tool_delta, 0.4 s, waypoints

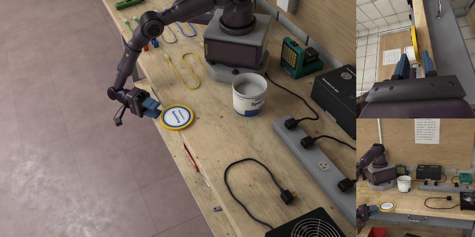R -163 901 862, 83 1 -56, 0 100 0, 31. Camera 908, -7 74 67, 100 9 0

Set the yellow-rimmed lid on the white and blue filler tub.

R501502503500500500500
